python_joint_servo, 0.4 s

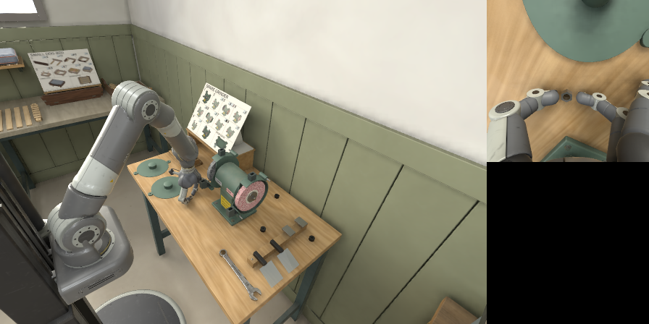R joints -10 34 16 116 -27 38 -4, 501 193 4, 0 0 -100, 85 53 0, 28, tips 0 -27 158, 30 125 157, 0 24 160, -30 125 157. Torso joints 760. Base. Camera 125 -645 882, 52 62 -58, 79 -61 5
arm.servo_j([-0.175, 0.601, 0.280, 2.017, -0.464, 0.657, -0.064])
arm.gripper.move(0.028)
arm.move_thumb(0.000, -0.027, 0.158)
arm.move_index(0.030, 0.125, 0.157)
arm.move_middle(0.000, 0.024, 0.160)
arm.move_ring(-0.030, 0.125, 0.157)
torso.move(0.760)
base.move(0.000, 0.000, 0.000)

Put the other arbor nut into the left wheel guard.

arm.gripper.move(0.012)
arm.move_thumb(0.000, -0.020, 0.158)
arm.move_middle(0.000, 0.015, 0.160)
